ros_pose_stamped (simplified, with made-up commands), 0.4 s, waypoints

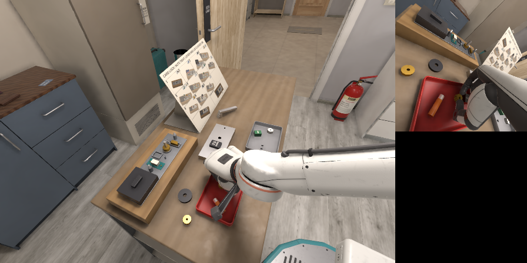R 566 -49 17, -7 -16 -98, 91 -41 0, 7, tips 24 46 155, 26 84 157, 9 64 89, -14 61 79, -31 59 72. Base. Camera 444 241 581, 41 -58 -70, -85 -53 -7
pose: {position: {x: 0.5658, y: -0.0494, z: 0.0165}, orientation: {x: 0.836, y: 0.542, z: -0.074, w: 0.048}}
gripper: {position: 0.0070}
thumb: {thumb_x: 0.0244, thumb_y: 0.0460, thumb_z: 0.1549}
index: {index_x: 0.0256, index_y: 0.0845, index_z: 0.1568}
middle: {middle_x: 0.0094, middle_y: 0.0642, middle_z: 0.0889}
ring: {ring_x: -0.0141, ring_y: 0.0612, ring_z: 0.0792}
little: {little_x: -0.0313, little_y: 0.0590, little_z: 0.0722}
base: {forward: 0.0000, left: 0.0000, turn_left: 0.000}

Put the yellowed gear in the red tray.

pose: {position: {x: 0.5657, y: -0.0490, z: 0.0184}, orientation: {x: 0.836, y: 0.542, z: -0.074, w: 0.048}}
gripper: {position: 0.0106}
thumb: {thumb_x: 0.0245, thumb_y: 0.0429, thumb_z: 0.1549}
index: {index_x: 0.0256, index_y: 0.0866, index_z: 0.1569}
middle: {middle_x: 0.0094, middle_y: 0.0643, middle_z: 0.0888}
ring: {ring_x: -0.0144, ring_y: 0.0617, ring_z: 0.0797}
little: {little_x: -0.0308, little_y: 0.0590, little_z: 0.0723}
base: {forward: -0.0002, left: 0.0000, turn_left: 0.000}
